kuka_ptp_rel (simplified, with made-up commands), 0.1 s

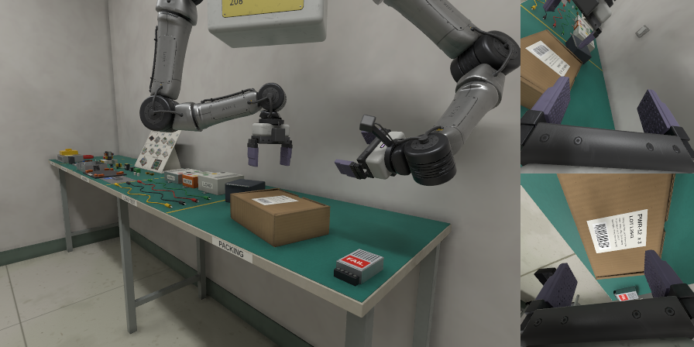R joints 6 15 -94 119 3 -105 50, 51 15 193, 3 -3 -100, -71 70 -4, 94. L joints -5 51 -46 95 -59 95 -85, 129 240 232, -71 -70 0, -55 55 63, 94. Torso joints 672. Base. Camera 838 205 292, -95 -26 -16, -27 96 0

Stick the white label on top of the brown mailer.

END
